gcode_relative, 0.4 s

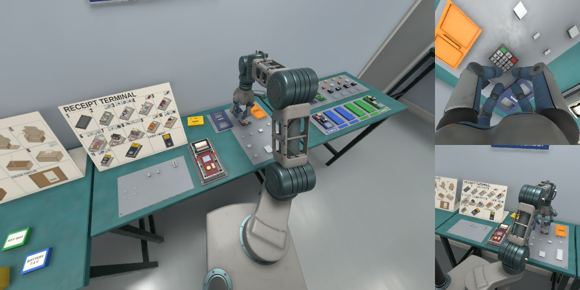R 631 -9 70, -1 0 -100, -36 93 1, 31, tips 0 -26 157, 25 0 157, 0 24 157, -25 0 157. Base. Camera 13 158 636, 59 -4 -81, -6 -100 0

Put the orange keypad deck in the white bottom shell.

G91 G1 X55.1 Y-74.3 Z0.5 A0.2 B-0.1 C0.6 S27.6
M100 (thumb) 0.0 2.0 0.1
M100 (index) -1.6 0.0 0.1
M100 (middle) 0.0 -1.2 0.1
M100 (ring) 2.2 0.0 0.1
